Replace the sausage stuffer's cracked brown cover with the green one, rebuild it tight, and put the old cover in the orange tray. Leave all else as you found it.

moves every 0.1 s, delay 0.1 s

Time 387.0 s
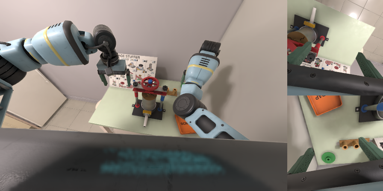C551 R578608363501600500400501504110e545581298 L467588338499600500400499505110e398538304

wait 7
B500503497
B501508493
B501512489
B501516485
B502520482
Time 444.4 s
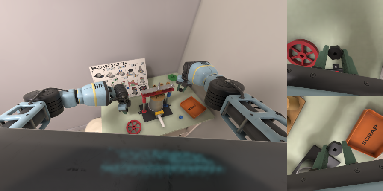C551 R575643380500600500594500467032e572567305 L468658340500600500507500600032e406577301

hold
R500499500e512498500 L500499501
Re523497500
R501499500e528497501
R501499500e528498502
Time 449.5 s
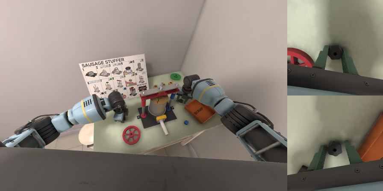C551 R574654360500600500592500462046e590582287 L466654321500600500507500600032e401594279

R500477500
R500479500
R500486499
hold
R500499500
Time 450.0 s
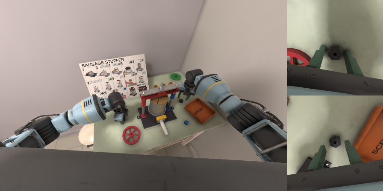C551 R574643360500600500592500462046e595579286 L466654320500600500507500600047e401594279

hold
L500499499
L500493499
L500485500
L500471501
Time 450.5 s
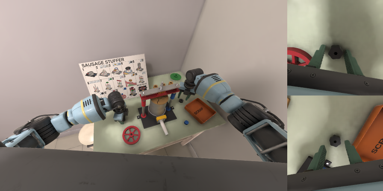C551 R574643360500600500592500462046e595579286 L466652320500600500507500600047e401594279

L501458500500501500516
L502447500500503500500
L504441501500506500500
L507439502500510500500e503470521
L510440502500513500500e502456526
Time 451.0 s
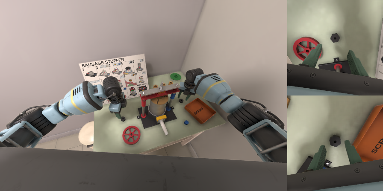C551 R574644360500600500592500462046e595579286 L468623321500600500516500599063e400583287

L513443503499517500500e503445528
L515446504499521500500e507442525
L519450504500524500500e511443521
L520455505500527500500e515450517
L523460505499531500500e519456514
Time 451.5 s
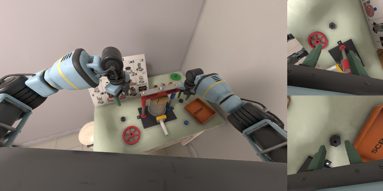C551 R574644360500600500592500462046e595579286 L477595323499600500554500584063e404553299

L524465506499533500500e522467511
L525470507500534499500e523471508
L526475507500536499500e525474507
L527479507500538500500e527480506
L528484507500539500500
